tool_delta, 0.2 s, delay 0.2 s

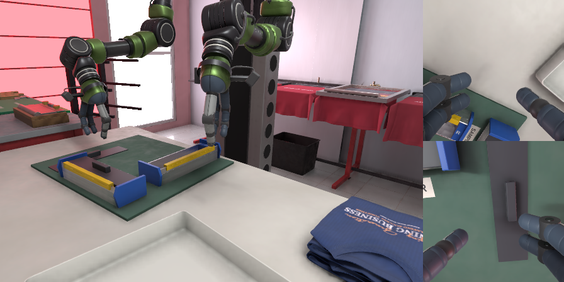R -345 243 837, -1 100 0, -79 -1 61, 50, tips 0 -34 146, 12 33 146, -12 33 146. L 9 169 573, 0 100 0, -24 0 -97, 46, tips 0 32 146, 12 -30 147, -12 -31 147. Base. Camera 341, 0 31 95, 100 -1 0

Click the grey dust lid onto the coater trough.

R511529506500500500501t500500500i500500500m500500500 L500500500500500500501t500500500i500500500m500500500
